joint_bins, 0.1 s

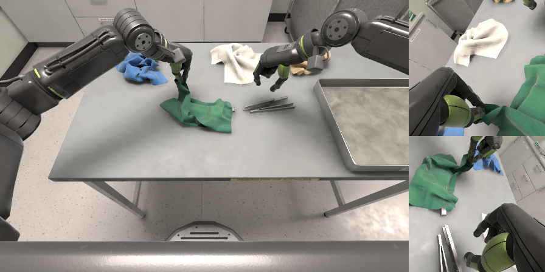R joints 89 52 -94 92 104 -50 -26, 532 -184 907, 1 1 -100, 50 87 1, 17, tips 15 24 124, 15 69 125, 6 44 74, -10 40 66, -22 39 59. L joints 70 31 -67 91 62 -66 18, 565 66 899, 0 0 -100, -79 62 0, 0, tips 13 -41 125, 17 -51 126, 7 -45 63, -10 -43 56, -22 -42 51. Torso joints 372. Base. Head 0 58. Camera 92 -1 1326, 53 0 -85, 0 -100 0

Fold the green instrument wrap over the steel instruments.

128 128 128 128 128 128 128 45 128 128 128 128 128 128 128 128 128 128 128 128 128 128 128 128 133 129 129 137 128 114 0 128 128 128 128 128 128 128 128 128 128 128 128 128 128 128 128 128 128 128 128 128
